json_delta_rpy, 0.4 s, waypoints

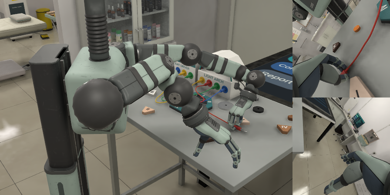R 376 -304 201, 0 0 -100, 95 -30 0, 81, tips 13 -10 103, 18 89 104, 3 90 105, -11 90 102. L 544 146 13, 2 -2 -100, 75 66 0, 14, tips 13 -26 104, 20 -53 106, 6 -53 105, -8 -34 55. Base. Camera 223 -993 718, -2 89 -45, 100 1 -3

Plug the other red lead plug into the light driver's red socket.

{"right": {"position": {"x": 0.7, "y": 0.4, "z": -0.1}, "rotation": {"roll": -0.1, "pitch": 0.0, "yaw": 0.0}}, "left": {"position": {"x": 0.6, "y": 0.7, "z": -1.7}, "grip": 0.00, "thumb": {"thumb_x": 0.1, "thumb_y": -0.2, "thumb_z": 0.2}, "index": {"index_x": 0.3, "index_y": 9.7, "index_z": 0.3}, "middle": {"middle_x": -1.0, "middle_y": 1.6, "middle_z": 0.3}, "ring": {"ring_x": 0.0, "ring_y": 0.0, "ring_z": 0.1}}, "base": {"forward": 0.1, "left": 0.1, "turn_left": 0.0}}
